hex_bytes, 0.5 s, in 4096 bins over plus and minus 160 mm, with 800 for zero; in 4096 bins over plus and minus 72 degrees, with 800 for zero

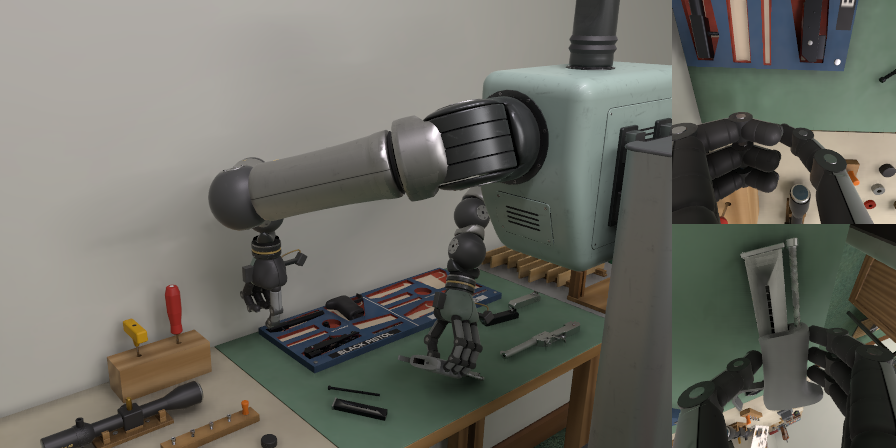R 214 683 1169, -23 82 -52, 56 -32 -76, 43, tips 0 -30 144, 23 30 146, 0 30 146, -23 31 146. L -140 632 1259, 0 100 1, 57 0 -82, 0, tips 0 0 145, 23 -11 108, 0 -11 108, -23 -11 109. Base. Camera 739, 0 32 95, 100 0 0

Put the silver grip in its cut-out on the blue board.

7CC80E7D27B87BB7E6C708008008008008008008008008008008008008087FF7FF800800800FFF800800800800800800800800800800800800800800800
